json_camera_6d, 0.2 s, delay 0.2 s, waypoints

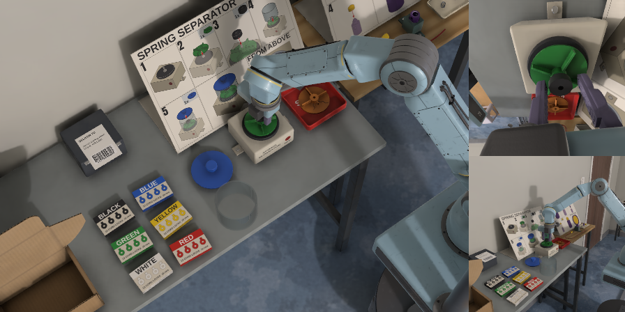R 76 -90 1878, 3 46 89, -70 -63 35, 38. Camera 2521, -4 -45 -89
{"arm": {"position": [0.076, -0.090, 1.878], "rotation": [-0.715, 0.632, -0.299, -0.698, -0.626, 0.348], "gripper": 0.038}}

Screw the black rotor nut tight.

{"arm": {"position": [0.081, -0.102, 1.885], "rotation": [0.075, 0.885, -0.459, -0.997, 0.082, -0.003], "gripper": 0.038}}
